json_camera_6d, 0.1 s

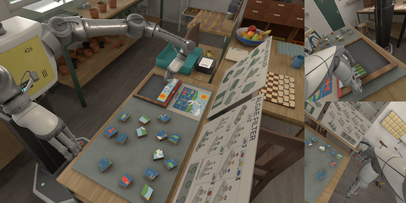R -273 121 574, -1 71 70, 89 33 -32, 104, tips 9 -10 133, 25 112 135, 7 113 135, -11 113 131. L 103 -156 1268, -23 60 76, 50 -60 62, 38, tips 13 -12 127, 16 -83 124, 7 -49 68, -11 -46 60. Base. Camera 835, 1 -71 -70
{"right": {"position": [-0.273, 0.121, 0.574], "rotation": [0.457, -0.623, 0.635, 0.889, 0.329, -0.317], "gripper": 0.104, "thumb": [0.009, -0.010, 0.133], "index": [0.025, 0.112, 0.135], "middle": [0.007, 0.113, 0.135], "ring": [-0.011, 0.113, 0.131]}, "left": {"position": [0.103, -0.156, 1.268], "rotation": [-0.835, -0.527, 0.162, 0.500, -0.600, 0.624], "gripper": 0.038, "thumb": [0.013, -0.012, 0.127], "index": [0.016, -0.083, 0.124], "middle": [0.007, -0.049, 0.068], "ring": [-0.011, -0.046, 0.060]}, "base": [0.000, 0.000, 0.000]}

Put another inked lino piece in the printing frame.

{"right": {"position": [-0.275, 0.120, 0.574], "rotation": [0.457, -0.624, 0.634, 0.889, 0.329, -0.317], "gripper": 0.104, "thumb": [0.009, -0.010, 0.133], "index": [0.025, 0.112, 0.135], "middle": [0.007, 0.113, 0.135], "ring": [-0.011, 0.113, 0.131]}, "left": {"position": [0.096, -0.155, 1.247], "rotation": [-0.821, -0.542, 0.177, 0.523, -0.590, 0.616], "gripper": 0.034, "thumb": [0.014, -0.017, 0.124], "index": [0.016, -0.084, 0.125], "middle": [0.007, -0.047, 0.076], "ring": [-0.011, -0.045, 0.066]}, "base": [0.000, 0.000, 0.000]}
